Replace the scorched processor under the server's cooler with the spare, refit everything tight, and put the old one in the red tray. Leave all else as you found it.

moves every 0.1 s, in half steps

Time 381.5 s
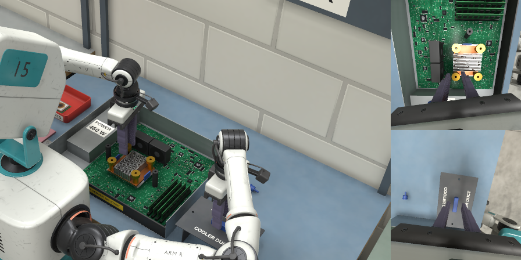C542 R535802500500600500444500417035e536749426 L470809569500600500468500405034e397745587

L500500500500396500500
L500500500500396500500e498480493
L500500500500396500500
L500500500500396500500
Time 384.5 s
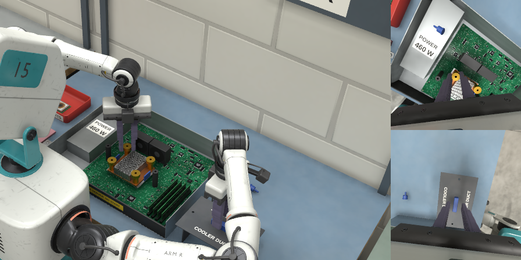C542 R535802500500600500444500417035e535749427 L470809569500600500600500505023e396737584

L500500500500606500500
L500500500500606500500e500512506
L500500500500604500500
L500500500500604500500
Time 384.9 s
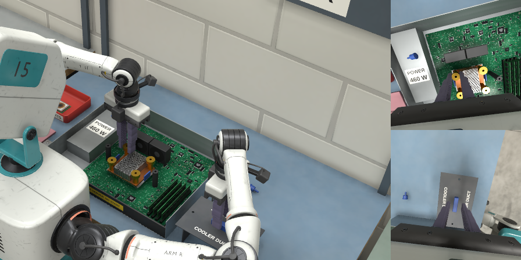C542 R535802500500600500444500417035e536749426 L470809569500600500572500431023e396740586

L500500500500606500500
L500500500500606500500
L500500500500606500500
L500500500500604500500
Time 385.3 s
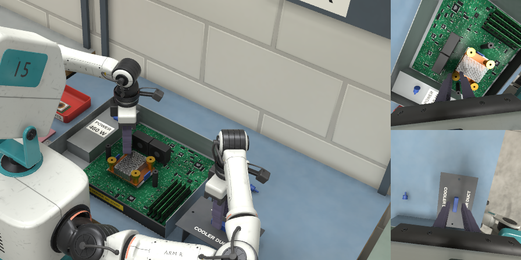C542 R535802500500600500444500417035e536749426 L469809569500600500499500400023e397744587

L500500500500604500500
L500500500500606500500
L500500500500606500500
L500500498500604500500e502506500
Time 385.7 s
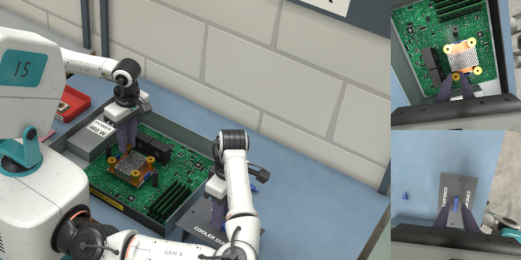C542 R535802500500600500444500417035e536749426 L469809569500600500427500431023e397748588

L500500498500604500500
L500500498500606500500
L500500498500606500500
L500500498500606500500
